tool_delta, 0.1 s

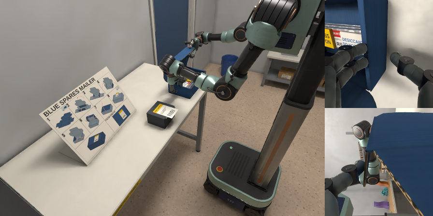R 148 535 1194, -42 1 -91, -4 100 3, 39, tips 0 -27 145, 12 29 146, -12 29 147. L 55 670 986, 23 89 39, -53 45 -72, 32, tips 0 25 146, 12 -25 147, -12 -23 147. Base. Camera 750, -4 64 76, 100 6 0

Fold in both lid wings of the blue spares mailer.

R500491485502500514499t500501500i500500500m500500500 L501504504498500500485t500500500i500511497m500502501 B500500500
